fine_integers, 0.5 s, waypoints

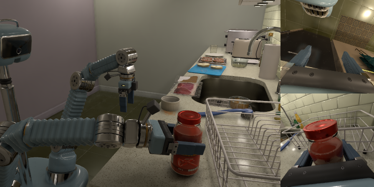R 730 -149 1006, 91 39 -18, 39 -92 0, 79. L 425 202 931, 0 0 -100, 0 100 0, 94. Camera 728 -675 1315, -25 91 -33, 96 27 1
73042,-14902,100605,-21866,-4453,-18280,7924,42547,20230,93109,8,-31387,-2,9400

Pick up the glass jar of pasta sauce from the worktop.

72897,-14902,103412,-21817,-4447,-18355,6929,42480,20262,93140,8,-31407,4,9400
